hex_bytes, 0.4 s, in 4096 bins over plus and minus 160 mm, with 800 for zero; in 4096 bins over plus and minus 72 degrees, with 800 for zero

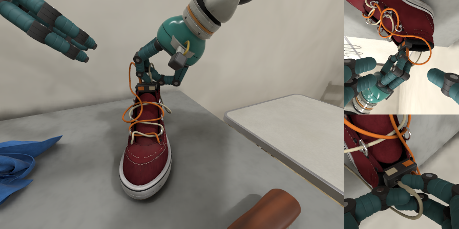R -50 106 342, -60 72 35, -79 -60 -13, 0, tips 0 0 123, 12 8 134, -12 -1 126. L -145 31 273, 64 67 37, -51 1 86, 60, tips 0 39 138, 12 -37 138, -12 -38 138. Base. Head -12 30. Camera 1059, 0 50 87, 100 0 0

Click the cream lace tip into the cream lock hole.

79E875739800800800FFF8008008008007ED7F68007ED7F980080080080080080084F800800800800800800800800800800800800800800
